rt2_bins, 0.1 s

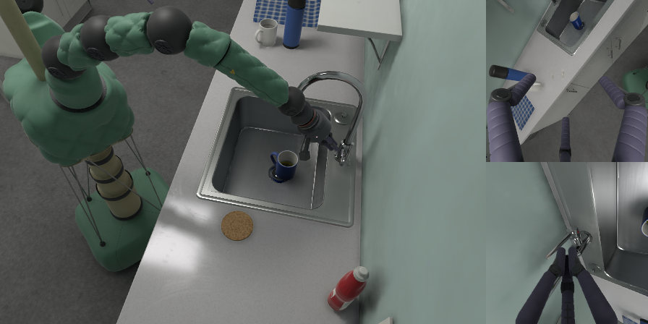R 562 -748 318, 50 -39 -78, -64 44 -63, 7. L 456 33 490, 31 -67 -68, -95 -26 -18, 102. Camera -70 -1101 1162, 36 46 -81, 79 -61 1

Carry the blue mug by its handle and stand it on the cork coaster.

0 120 132 123 125 139 136 216 128 129 128 128 128 128 0
